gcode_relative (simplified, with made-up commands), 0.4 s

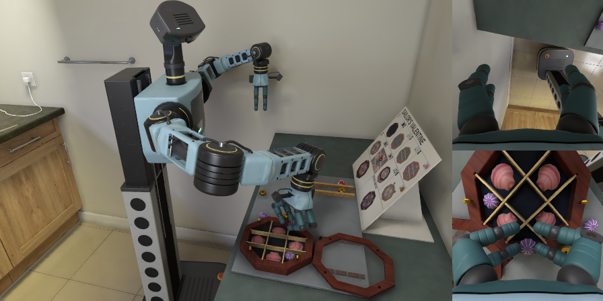R 409 -273 53, -19 -13 -97, -58 81 0, 16, tips 19 -17 107, 19 15 107, -19 18 108, -19 -18 108. L 321 359 222, 0 0 -100, 0 -100 0, 112, tips 19 66 131, 19 -66 131, -19 -66 131, -19 66 131. Base. Camera 330 -999 662, -11 89 -44, 99 10 -4

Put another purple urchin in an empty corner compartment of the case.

T1 G91 G1 X-0.6 Y-1.3 Z-1.2 A-0.3 B0.0 C-0.4 S16.0
T2 G91 G1 X0.5 Y0.0 Z-0.2 A0.0 B0.0 C0.0 S111.5
